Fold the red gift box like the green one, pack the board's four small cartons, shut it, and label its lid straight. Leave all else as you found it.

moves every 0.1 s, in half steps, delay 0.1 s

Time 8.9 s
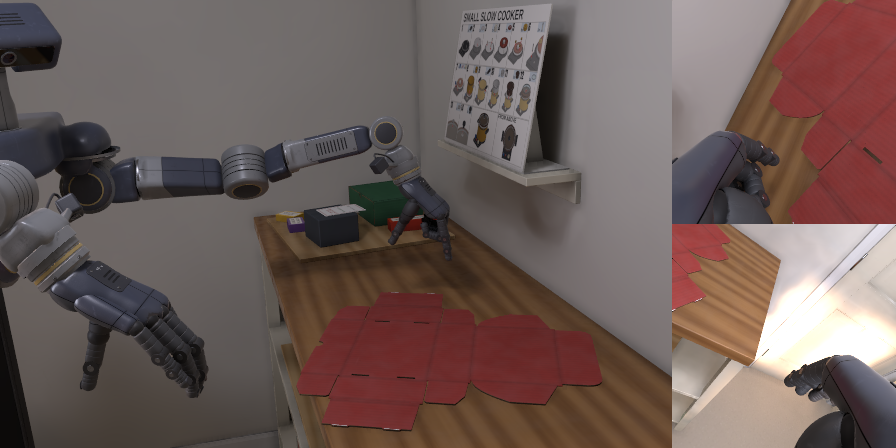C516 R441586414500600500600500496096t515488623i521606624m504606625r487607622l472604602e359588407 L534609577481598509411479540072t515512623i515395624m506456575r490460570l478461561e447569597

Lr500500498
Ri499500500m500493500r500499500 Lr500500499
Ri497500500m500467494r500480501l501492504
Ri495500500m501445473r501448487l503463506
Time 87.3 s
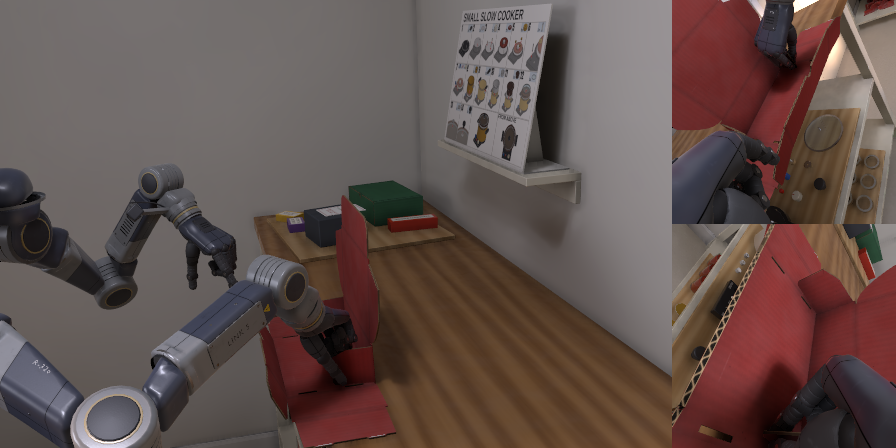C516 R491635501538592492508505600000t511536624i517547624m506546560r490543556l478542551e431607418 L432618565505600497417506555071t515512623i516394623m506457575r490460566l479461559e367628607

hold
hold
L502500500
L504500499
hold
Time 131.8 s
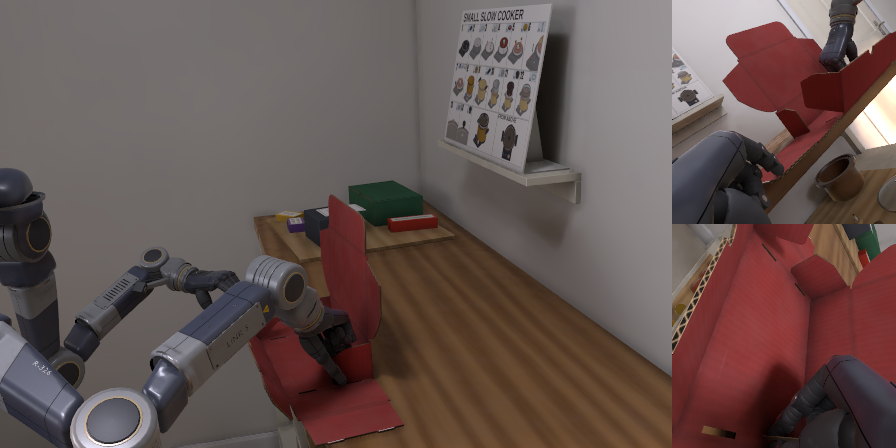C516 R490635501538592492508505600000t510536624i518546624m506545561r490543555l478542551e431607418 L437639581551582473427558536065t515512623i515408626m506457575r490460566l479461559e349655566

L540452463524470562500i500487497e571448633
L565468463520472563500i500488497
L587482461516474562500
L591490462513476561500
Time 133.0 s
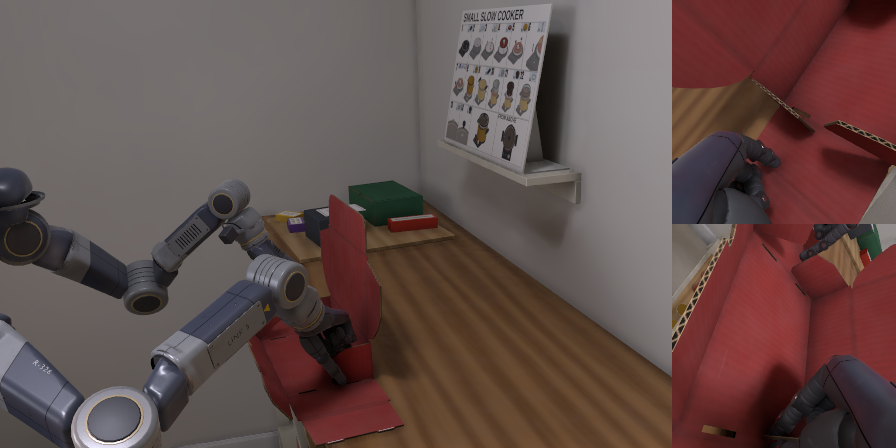C516 R490635501538592492508506600000t510536624i518546624m506545561r490543555l478542551e431607418 L460633568482598502402482512069t515512623i515398624m506457575r490460566l479461559e389627593

R501502512 L516522506502508508500i500494498
R501504512 L520522507501508510500i499491496
R503504514 L523522509501508510500i499488496
R504504516 L523522509500508508500
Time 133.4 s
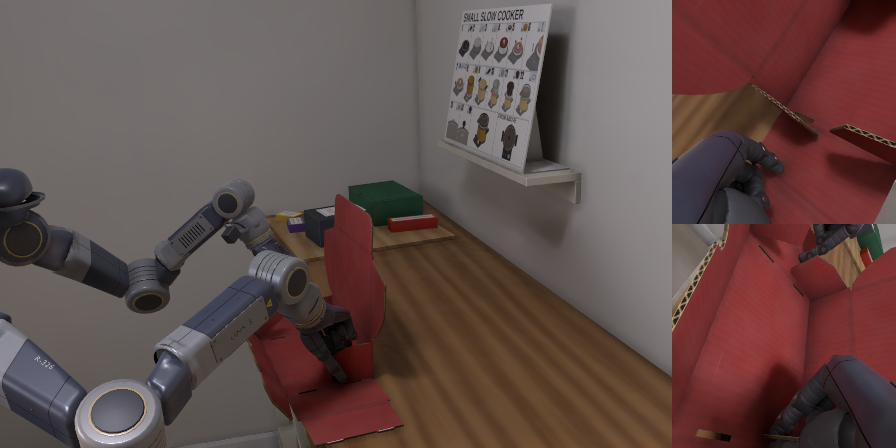C516 R490634502537593491508506599000t511536624i518546624m506546562r490543555l478542551e432605419 L463633568483598503403482517065t515512623i516407626m506457575r490460566l479461559e390626593

R504506516 L523522509502508508500
R502514510 L516522506502506508500
R503522503 Li499486497
R502526501 L501520504i499487497
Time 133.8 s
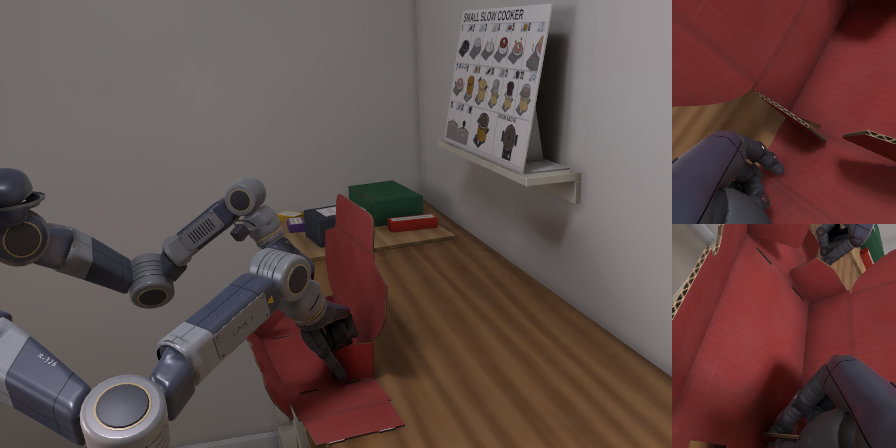C516 R491635504537593491508506599000t512535625i518546624m506546561r490543555l478542551e433605421 L467633569482598504404482523065t515512623i516406626m506457575r490460566l479461559e393623593

R504528501 L501514504i499488497
R504530501 L503498503
L499482502500500502500i499492498
L465476509493502481500i500498500
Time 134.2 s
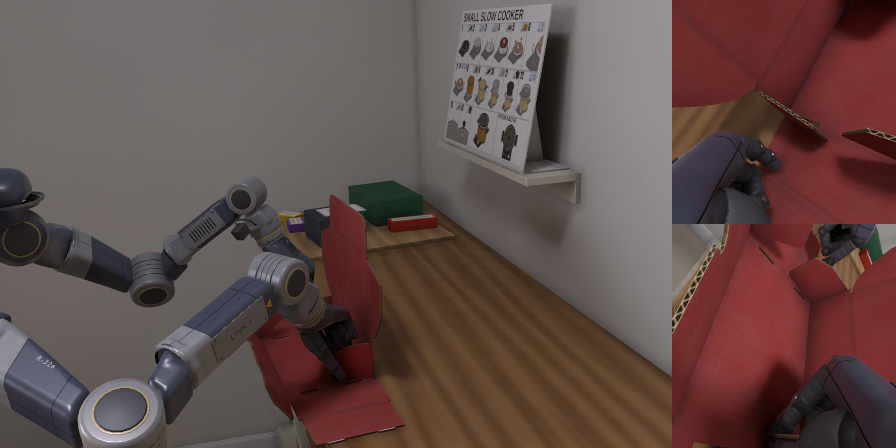C516 R491635504538592492508505600000t512535625i518545623m506546561r490543555l478542551e432606420 L467633570481598505405480522070t515512623i515397624m506457575r490460566l479461559e394623593

L426486517488506460500e402576513
L408498521485508448500e364600493
L407504517484508444500e351604458
L416510511484506446500e358600412
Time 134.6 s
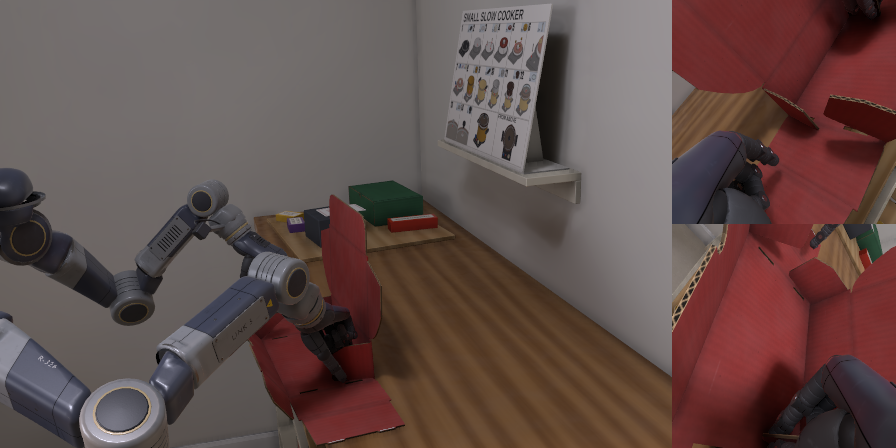C516 R491635504538592492508506600000t512534625i518545623m506546561r490543555l478542551e432606420 L454630572506600497404507526071t515512623i515395623m506457575r490460566l479461559e376636594

L436522502488502452500e381586374
L456534497489498457500
L461540493488498460500
L463544493487498458500
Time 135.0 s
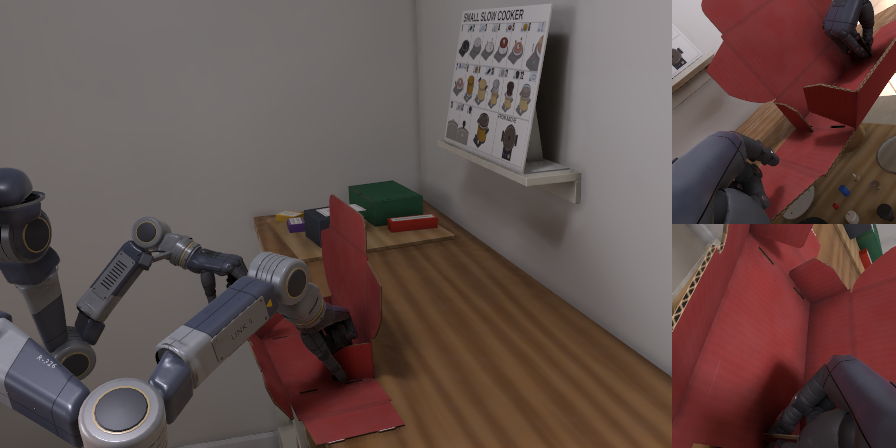C516 R491635504538592492508506600000t512534625i518545623m506546561r490543555l478542551e432606420 L441633573543589488414545525071t515512623i515395623m506457575r490460566l479461559e349655568

L465548492487496458500
L466550490487496458500
L475538492492496469500
L491518498
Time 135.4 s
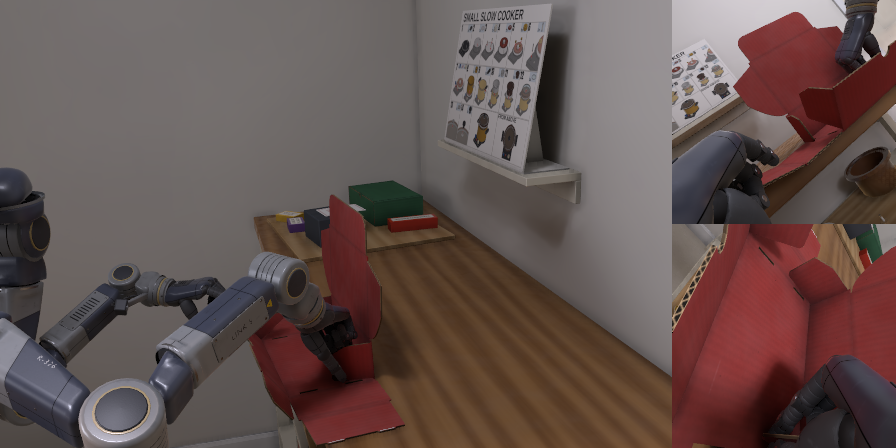C516 R491635504538592492508505600000t512534625i518545623m506546561r490543555l478542551e432606421 L433643571572566481436575516071t515512623i515395623m506457575r490460566l479461559e342652526

hold
L502502501
hold
hold
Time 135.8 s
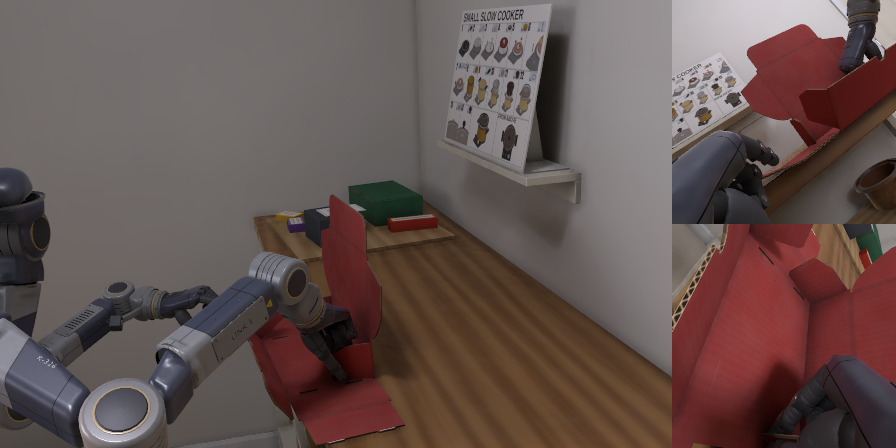C516 R491635504538592492508506600000t512534625i518545623m506546561r490543555l478542551e432606420 L432643571574565481437576516071t515512623i515395623m506457575r490460566l479461559e342652525

hold
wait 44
R502528500 L507534488498492492500
R502526500 L515564478497482486500
R500524500 L529556484498484490500
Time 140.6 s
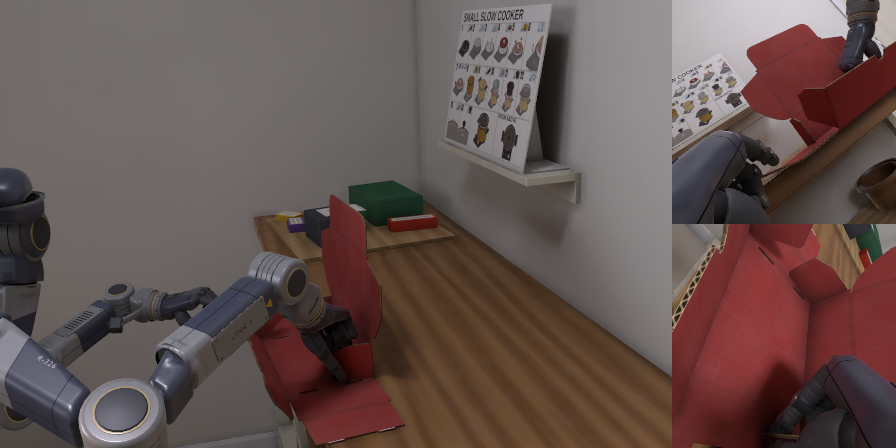C516 R491635504538592492508506600000t512534625i518545623m506546561r490543555l478542551e432606420 L432646570576563483439578514071t515512623i515395623m506457575r490460566l479461559e342651522

R500522500 L543528499499492494500
L543502508
L535482510
L521462503500498502500
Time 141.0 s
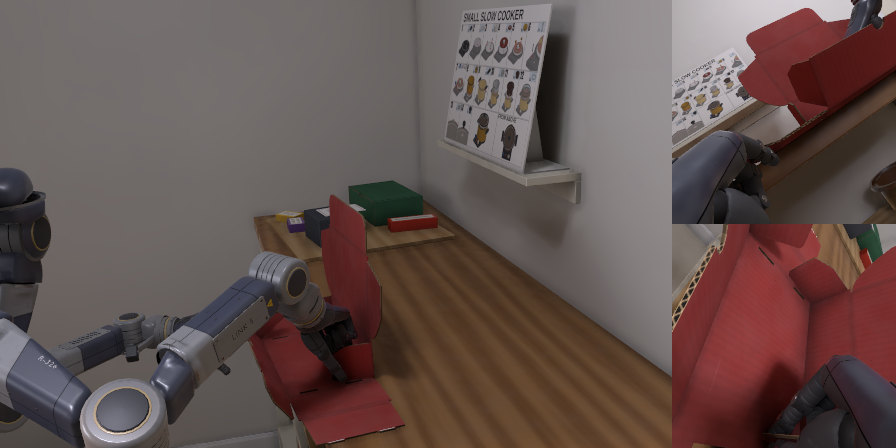C516 R491635504538592492508506599000t512534625i518545623m506546561r490543555l478542551e432606420 L440653569580558488442581508071t515512623i515395623m506457575r490460566l479461559e341649519

L509448496501498506500
L503442489502496510500
L504442484501496510500i500498499
L509446479501494510500i501497499
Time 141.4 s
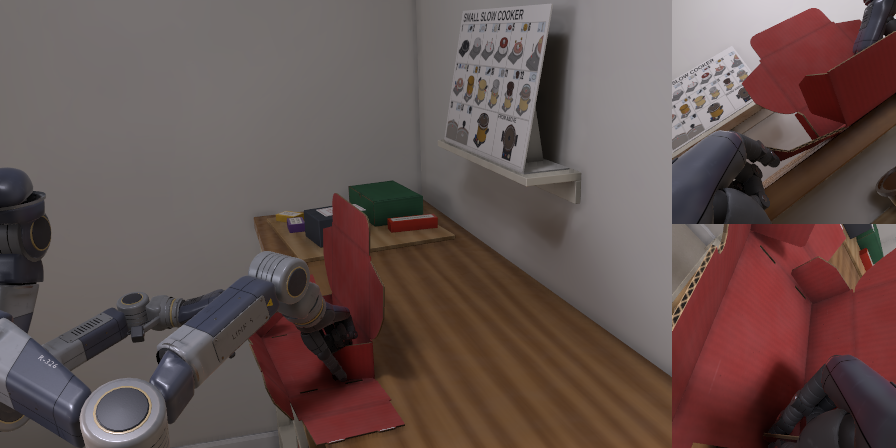C516 R491635504538592492508506599000t511535625i518545624m506546561r490543555l478542551e432606420 L443643568578562490439579508070t515512623i515396624m506457575r490460566l479461559e340651523

L511450479501494510500
L507468486501496506500
Li501496498
Li502496498
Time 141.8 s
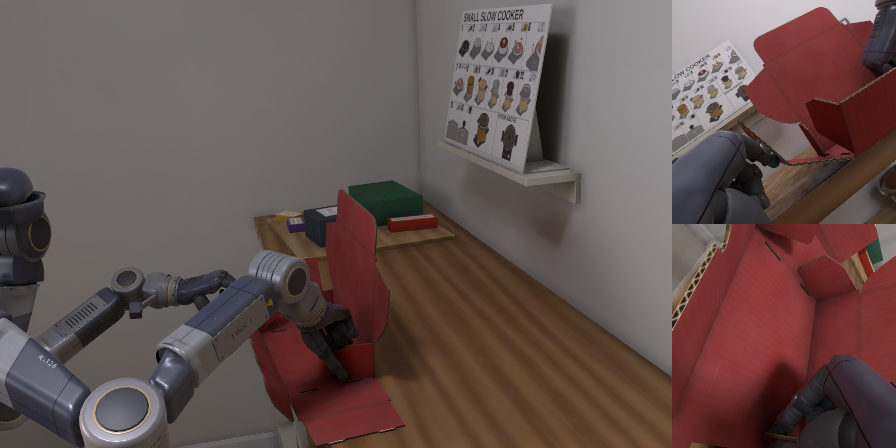C516 R491635504538592492508505600000t511535625i518546624m506545562r490543555l478542551e432606420 L445633564574567493433574506070t515512623i514397624m506457575r490460566l479461559e339652527

Li502497499
Li502499500
Li501502501
Li501505502
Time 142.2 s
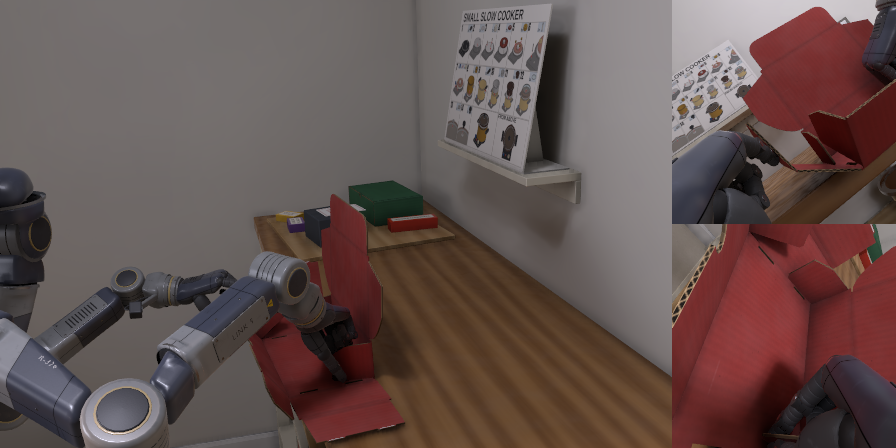C516 R491635504538592492508506600000t512534625i518545623m506546562r490543555l478542551e432606420 L445633564574567493433574506071t515512623i516396623m506457575r490460566l479461559e339652527

Li501506502
Li501505502
Li501504501
Li501503501
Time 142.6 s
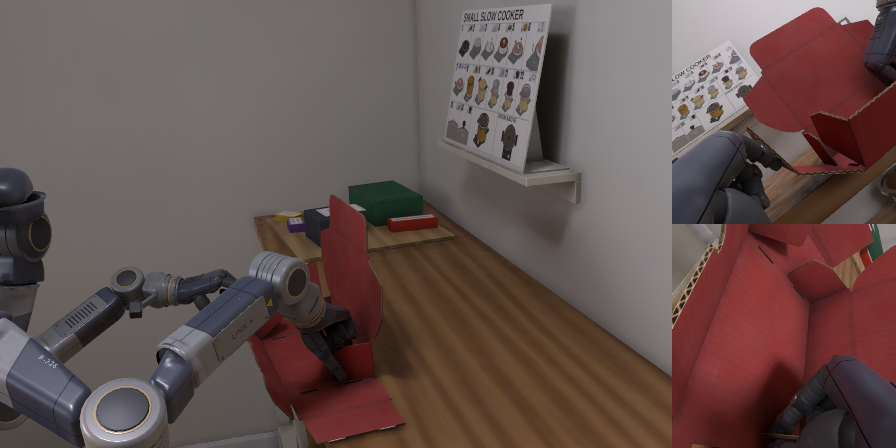C516 R491635504538592491508506599000t512534625i518545623m506546562r490543555l478542551e432606420 L445633564574567493434574506067t515512623i515402626m506457575r490460566l479461559e339652527

Li501503501
hold
hold
hold
Li501500500
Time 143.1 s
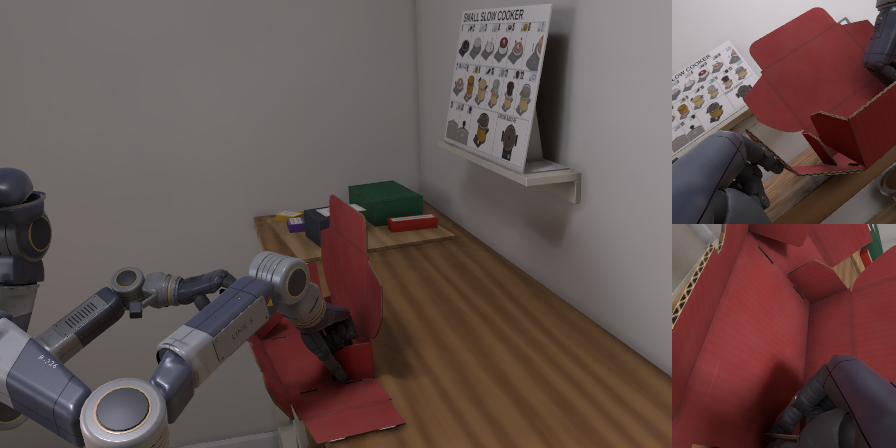C516 R491635504538592491508506599000t512534625i518545623m506546562r490543555l478542551e432606420 L445633564574567493433574506066t515512623i515405626m506457575r490460566l479461559e339652527

Li501499499
hold
Li501498499
Li501500501
Li501501501
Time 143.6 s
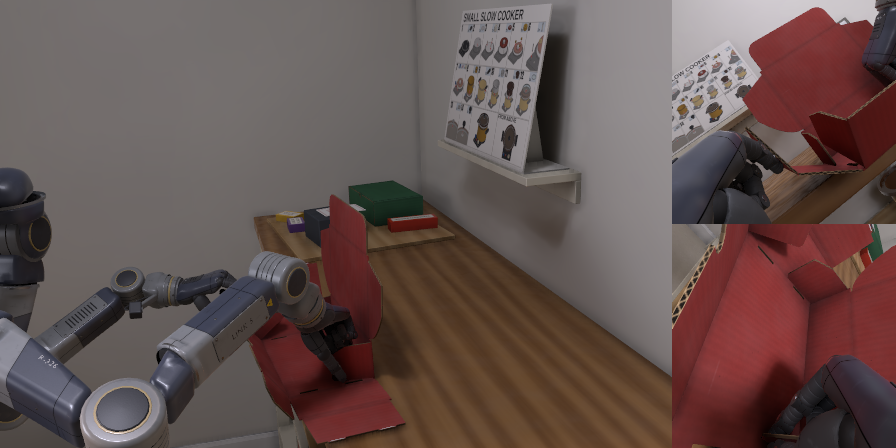C516 R491635504538592491508506599000t512534625i518545623m506546562r490543555l478542551e432606420 L445633564574567493433574506066t515512623i516405626m506457575r490460566l479461559e339652527

Li501500500
Li501499499
Li500498499
Li500499500
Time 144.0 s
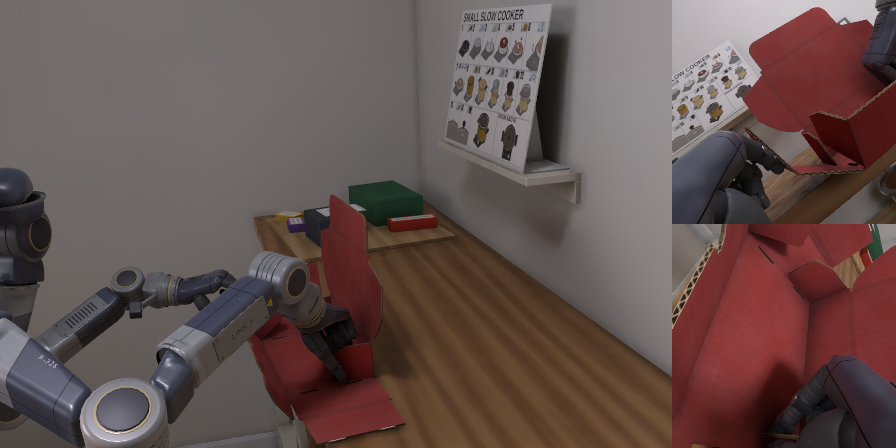C516 R491635504538592491508506599000t512534625i518545623m506546562r490543555l478542551e432606420 L445633564574567493433574506066t515512623i516406626m506457575r490460566l479461559e339652527

Li500500501
hold
Li500499500
hold
Li500497499
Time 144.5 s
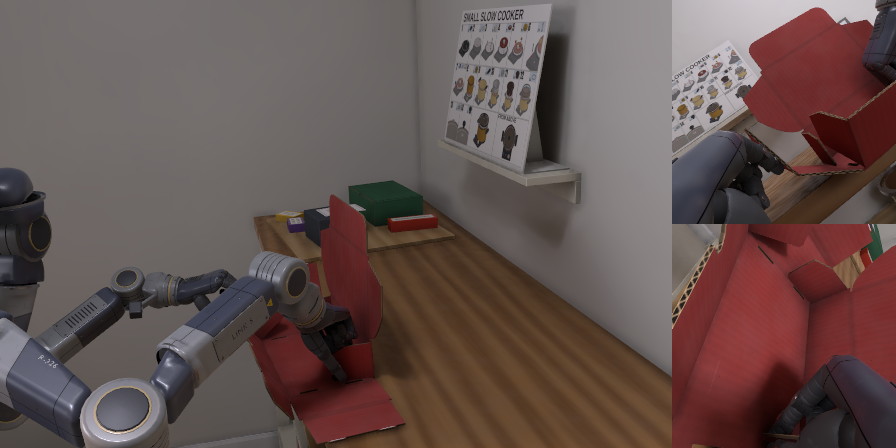C516 R491635504538592491508506599000t512534625i518545623m506546562r490543555l478542551e432606420 L445633564574567493433574506066t515512623i515406626m506457575r490460566l479461559e339652527

Li501496499
hold
Li501497499
hold
hold
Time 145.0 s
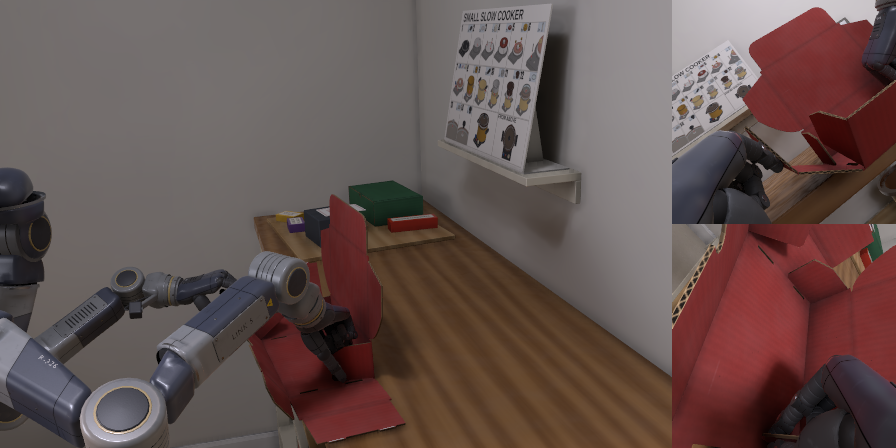C516 R491635504538592491508506599000t512534625i518545623m506546562r490543555l478542551e432606420 L445633564574567493433574506067t515512623i516403626m506457575r490460566l479461559e339652527

Li500499500
hold
Li500501500
Li500500501
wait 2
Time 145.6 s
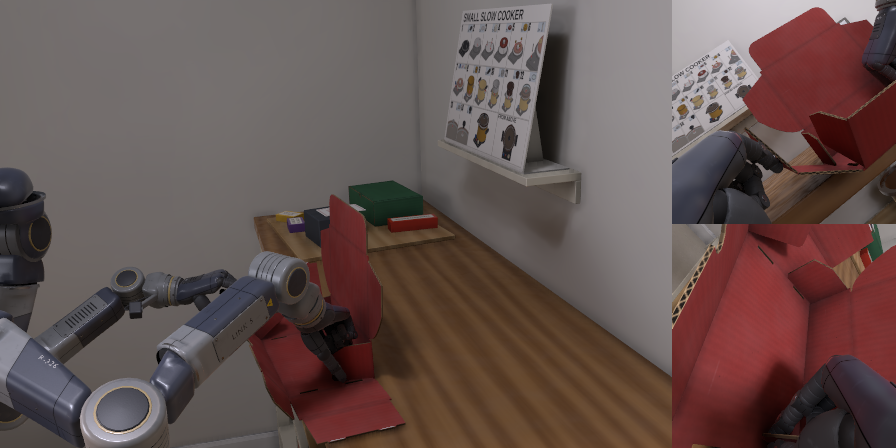C516 R491635504538592491508506599000t512534625i518545623m506546562r490543555l478542551e432606420 L445633564574567493433574506067t515512623i515404626m506457575r490460566l479461559e339652527

Li501500499
Li501498499
Li501495498
Li501492497
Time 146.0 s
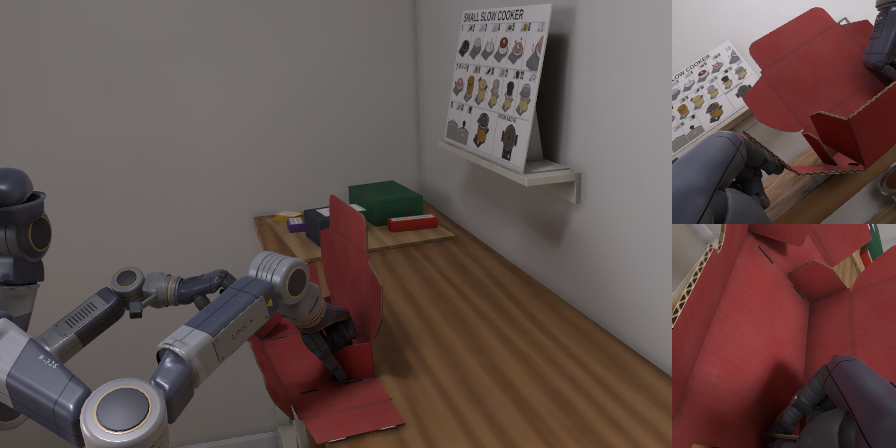C516 R491635504538592491508506599000t512534625i518545623m506546562r490543555l478542551e432606420 L445633564574567493433574506066t515512623i515406627m506457575r490460566l479461559e339652527

Li501489496
Li501488496
Li501488495
Li500489495
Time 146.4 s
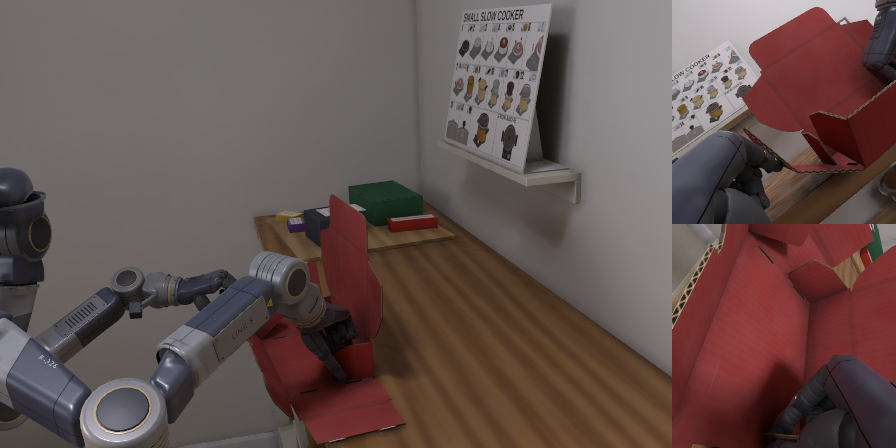C516 R491635504538592491508506599000t512534625i518545623m506546562r490543555l478542551e432606420 L445633564574567493433574506069t515512623i515400626m506457575r490460566l479461559e339652527

Li500489496
hold
hold
Li501496498
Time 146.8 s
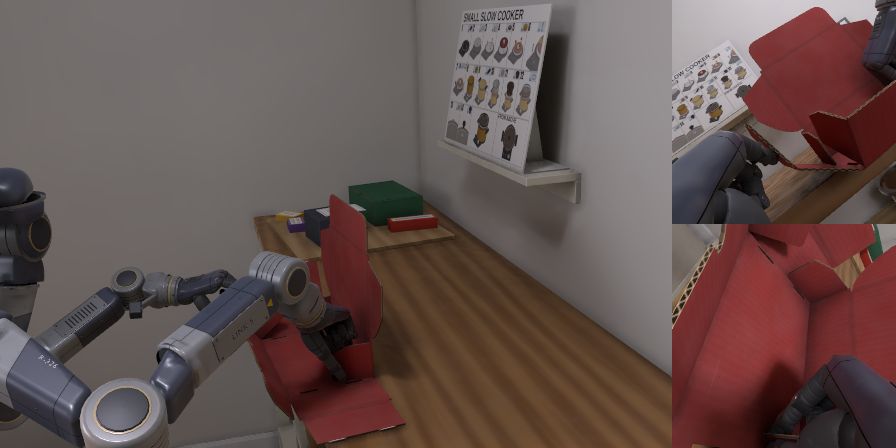C516 R491635504538592491508506599000t512534625i518545623m506546562r490543555l478542551e432606420 L445633564574567493433574506073t515512623i515391622m506457575r490460566l479461559e339652527

Li501498499
Li501499499
Li501499499
hold
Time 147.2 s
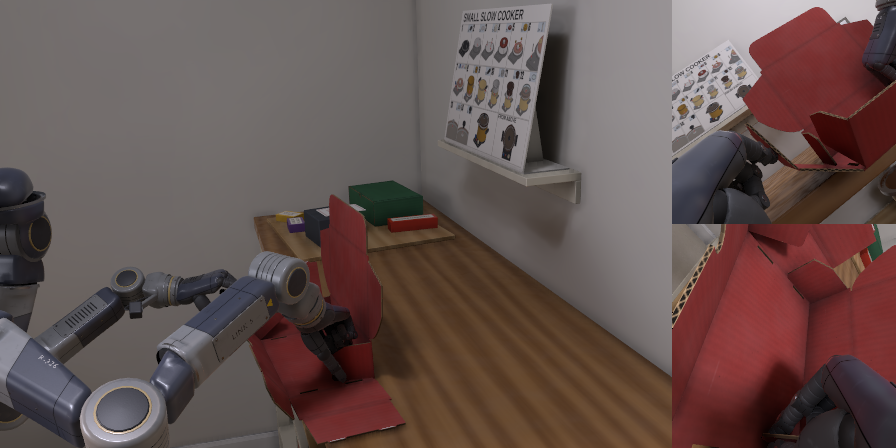C516 R491635504538592491508506599000t512534625i518545623m506546562r490543555l478542551e432606420 L445633564574567493433574506072t515512623i515392623m506457575r490460566l479461559e339652527

Li502498499
R500516500
R500510500 L501500498i502497499
R500504500 L502490491500500502500i502497499
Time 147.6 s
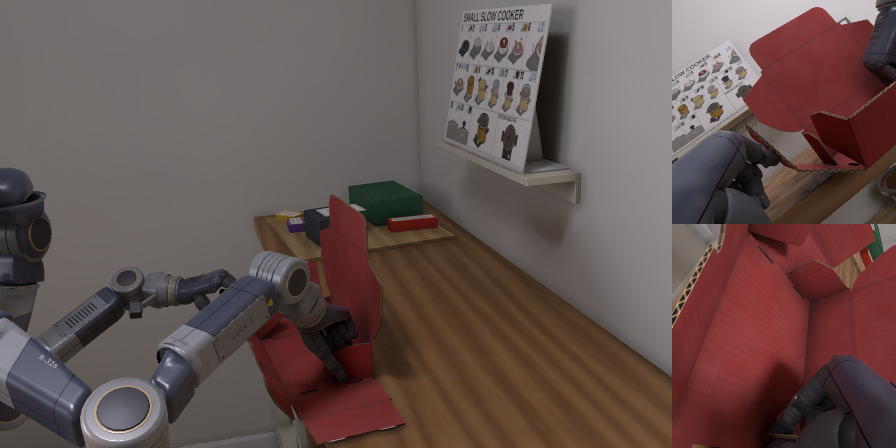C516 R491635504537592491508506599000t512534625i518545624m506546562r490543555l478542551e432606421 L445633564574567493433574506071t515512623i515395624m506457575r490460566l479461559e339652527

R498500500 L504480483501498504500
R498500500 L509472471501494504500e500500502
R499500502 L513468462501490504500
L516470457501488504500
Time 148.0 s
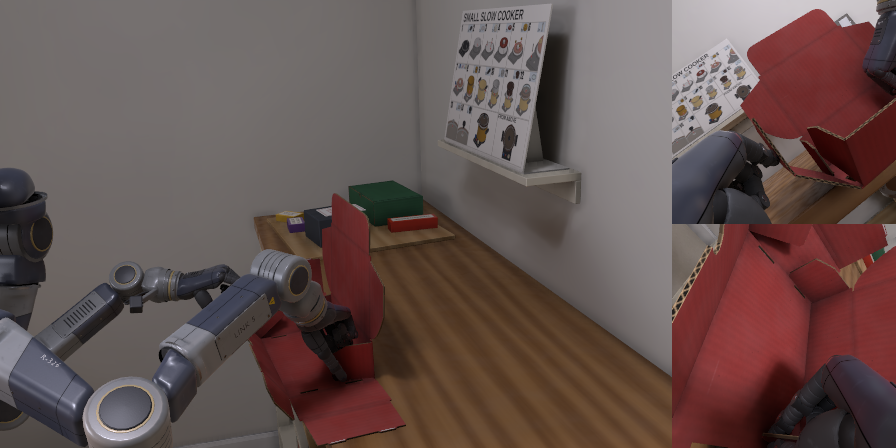C516 R491635504536593491508506599000t512535625i518546624m506546562r490543555l478542551e432605421 L447628559572569497431572503071t515512623i516395624m506457575r490460566l479461559e339652527

L518472456500488502500
L518476456500488500500
L519482454500488500500e509484454
L521486451500486500500e509470430
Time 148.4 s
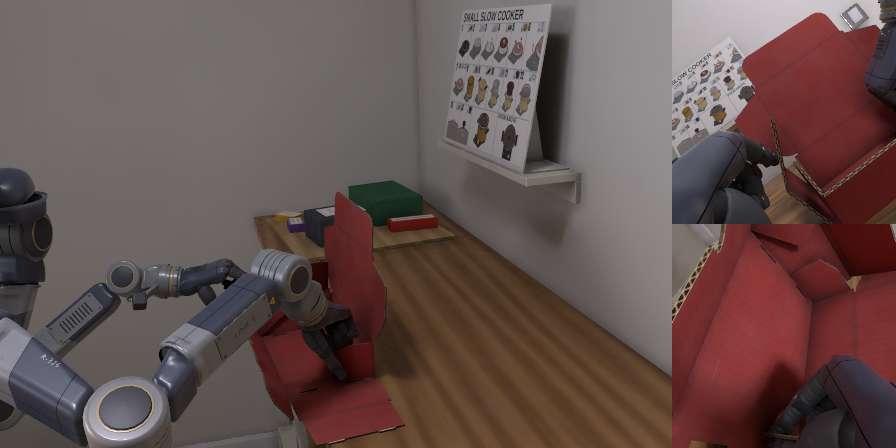C516 R491635504536593491508506599000t512535625i518546624m506545562r490543555l478542551e432605421 L451623550572570503430572497071t515512623i516395624m506457575r490460566l479461559e339652526

L519486454500486500500e506462420
L511490470502492500500e503472448
Li500496498e499490482
hold
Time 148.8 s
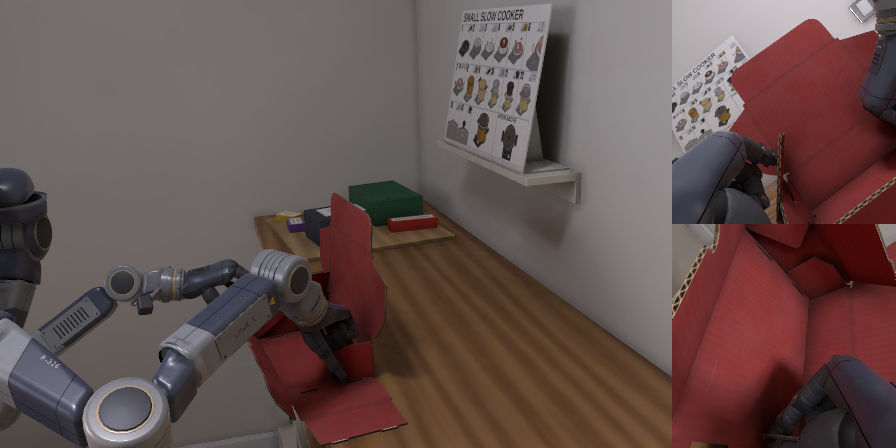C516 R491635504536593491508506599000t512535625i518546624m506545562r490543555l478542551e433605421 L454620543571570509431572492071t515512623i516394624m506457575r490460566l479461559e340645511

L499502502
hold
hold
L496500501
R499502502 L494498501
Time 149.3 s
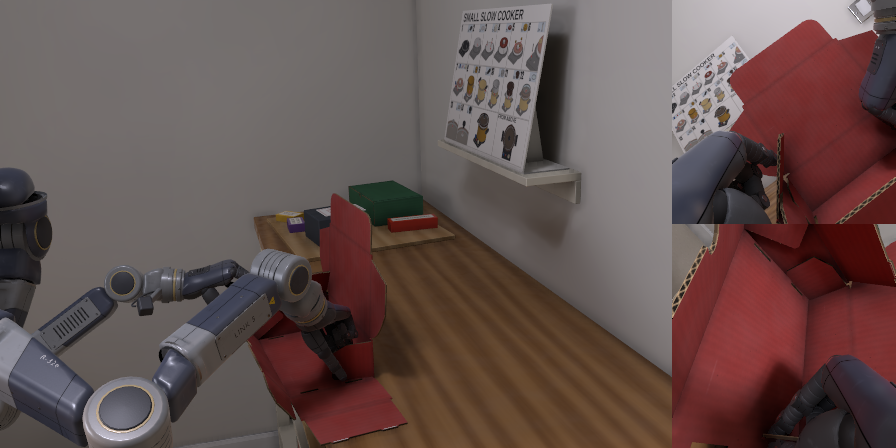C516 R491635504536593491508506599000t512535625i518545624m506546562r490543555l478542551e433605421 L454621543571570508431572492071t515512623i515395624m506457575r490460566l479461559e340645511

hold
hold
Li500496498
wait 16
Li500495497
hold
Li501494497
Li501494497
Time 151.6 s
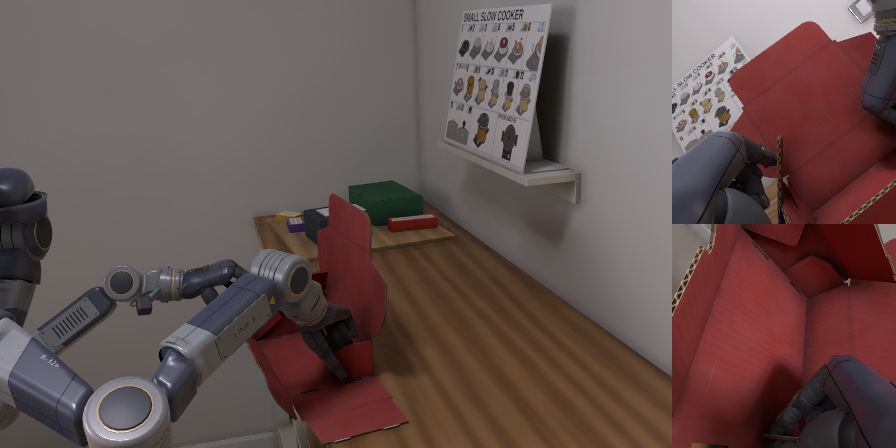C516 R491635504536593491508506599000t511535625i518545624m506546562r490543555l478542551e432605421 L454620543571570508431572492071t515512623i515394623m506457575r490460566l479461559e340645511

Li501494497
hold
hold
Rt509534485
hold
hold
hold
hold
hold
hold
hold
Li500496498
hold
hold
hold
Li501496498
Li501497498
hold
hold
hold
Li501496498
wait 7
Li500495497
Li500495497
hold
Li500496498
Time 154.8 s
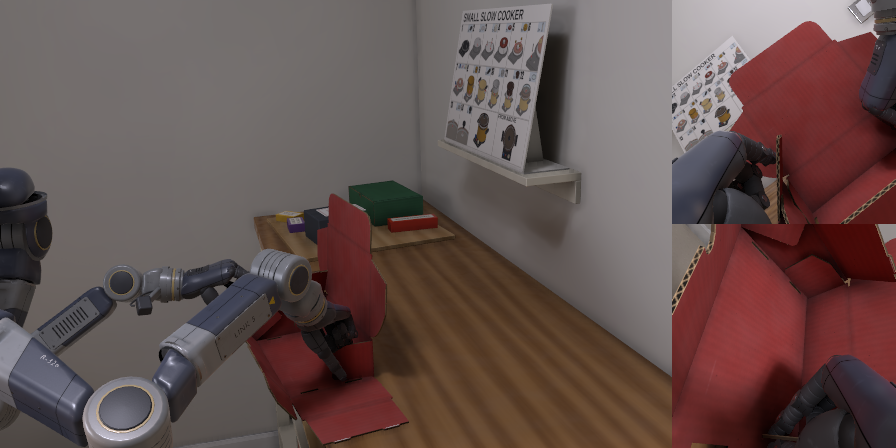C516 R491635504536593491508506599000t512535625i518545624m506546562r490543555l478542551e432605421 L454620543571570508431572492072t515512623i515392623m506457575r490460566l479461559e340645511

hold
hold
hold
Li501496498
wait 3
L498500500498502499500e500514523
L498500500498504499500e500524541
L499500502498504499500e501528551
L499500502496506499500e503528561
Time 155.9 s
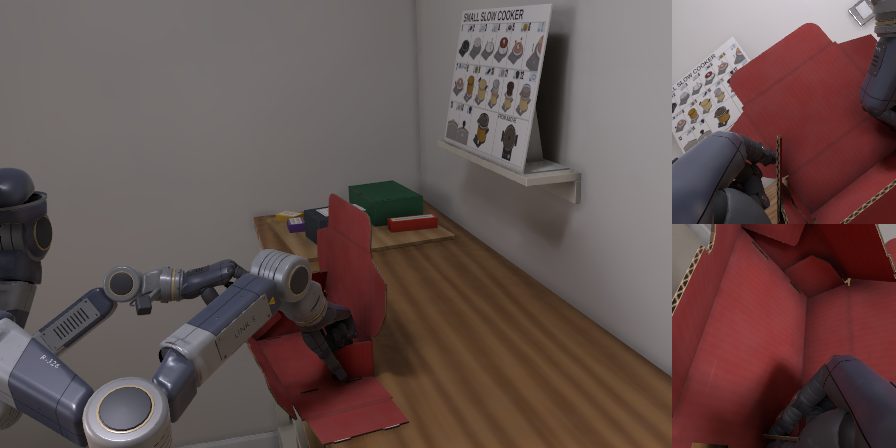C516 R491635504536593491508506599000t512535625i518545624m506546562r490543555l478542551e432605421 L454620543572569506431572492072t515512623i515392623m506457575r490460566l479461559e340649518

L499500502496508499500e504530573
L499500502496508499500e505528583
L497500503496506501500e505526592
L497500503496506501500e508520597
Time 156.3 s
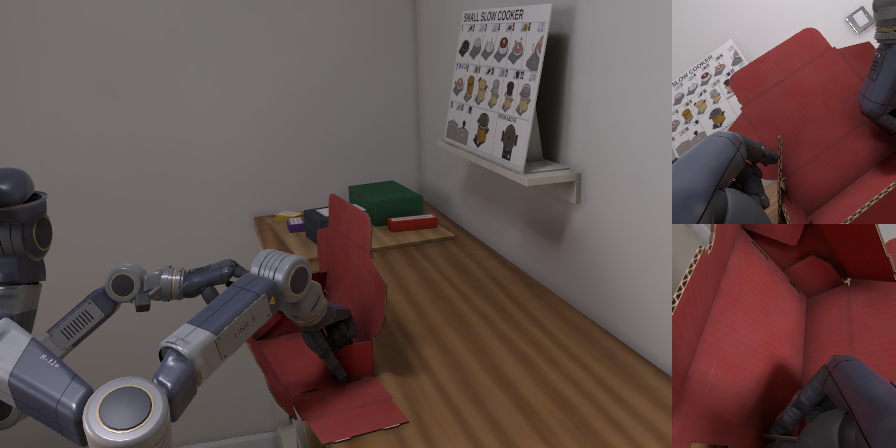C516 R491635504536593491508506599000t512535625i518545624m506546562r490543555l478542551e432605421 L454621543572569501431572493072t515512623i515392623m506457575r490460566l479461559e340654531

L497500503494508501500e511514598
L497500503495508503500e510506596
L495500505497506503500e511498592
L497498505497504503500i500497498e512494586
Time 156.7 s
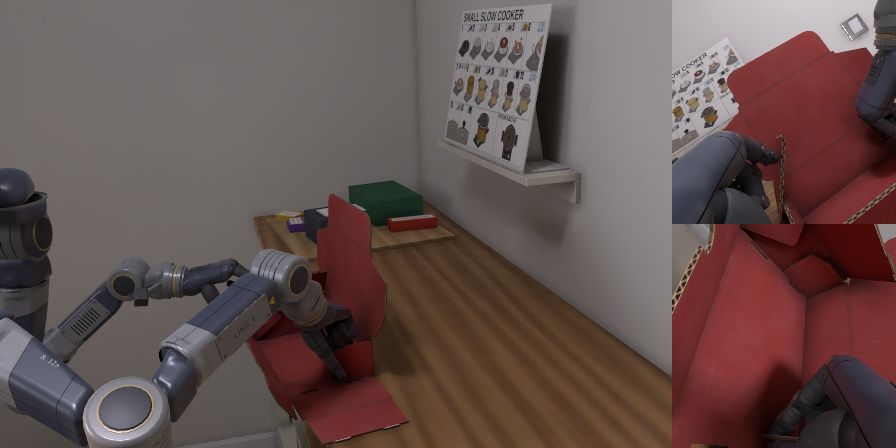C516 R491635504536593491508506599000t512535625i518545624m506546562r490543555l478542551e432605421 L454621543571570494430571494072t515512623i515392623m506457575r490460566l479461559e343656557

L498500507e513490575
L497498503499502502500e511488561
L497500503499502502500i500496498e508490547
L499500502499502502500e506492533
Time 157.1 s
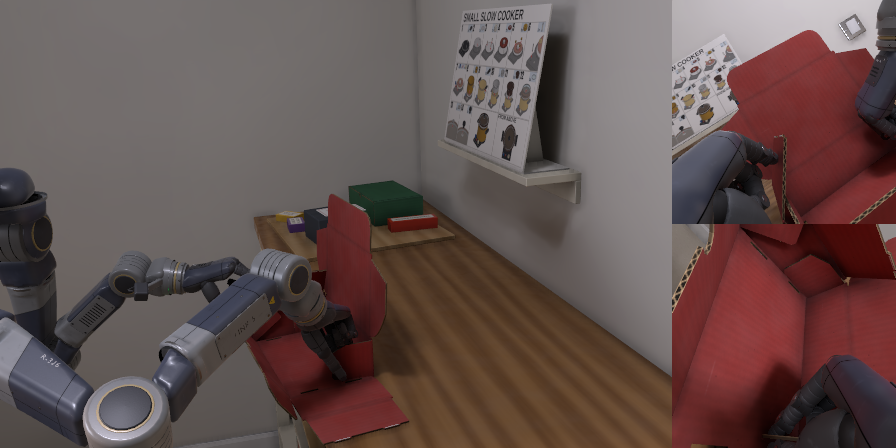C516 R491635504536593491508506599000t512535625i518545624m506546562r490543555l478542551e432605421 L453620544570571492428569494072t515512623i515393623m506457575r490460566l479461559e344655568

Le504496517
hold
hold
hold
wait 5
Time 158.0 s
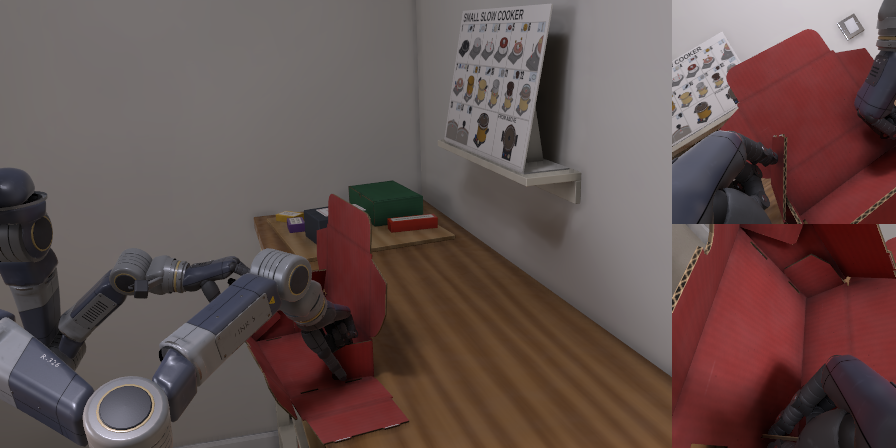C516 R491635504536593491508506599000t512535625i518545624m506546562r490543555l478542551e433605421 L453620544569572491428569494072t515512623i515392623m506457575r490460566l479461559e345654572

Li501496498
hold
hold
hold
hold
hold
hold
hold
hold
Li500497498
hold
hold
hold
hold
hold
hold
Li500496498
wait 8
Li500502501
Lm500500501
Li502501501m499499513r500500503l500501501
Lm498486534r500500526l501502516
Li504501501m498455546r498475551l499489540
Li504500500m499447534r496441549l493455546
